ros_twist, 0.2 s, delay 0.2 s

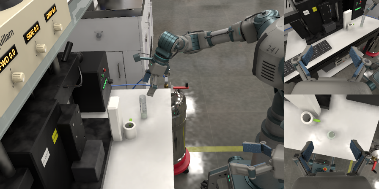R 547 -57 149, 43 10 -90, 24 -97 0, 96. L 290 423 268, 87 -40 -29, -47 -85 -23, 96. Base. Camera 449 912 805, 10 -81 -57, -99 -7 -7

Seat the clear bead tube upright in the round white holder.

right_twist: {linear: {x: 0.045, y: 0.014, z: -0.120}, angular: {x: 0.00, y: 0.00, z: 0.00}}
right_gripper: {position: 0.065}
left_twist: {linear: {x: 0.000, y: 0.000, z: 0.000}, angular: {x: 0.00, y: 0.00, z: 0.00}}
left_gripper: {position: 0.096}
cmd_vel: {linear: {x: 0.000, y: 0.000}, angular: {z: 0.00}}
